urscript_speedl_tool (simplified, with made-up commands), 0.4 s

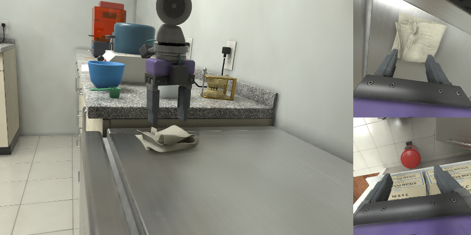R -382 11 98, 0 100 0, 94 0 34, 94. L -3 162 600, 4 100 3, 86 -5 51, 63. Camera 1082, 3 26 96, 100 -10 0

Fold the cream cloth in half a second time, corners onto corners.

right: speedl(in_tool([0.000, 0.000, 0.000, 0.00, 0.00, 0.00]), a=5)
right: rq_move(0)
left: speedl(in_tool([-0.045, -0.006, 0.094, -0.03, 0.01, -0.07]), a=5)
left: rq_move(0)
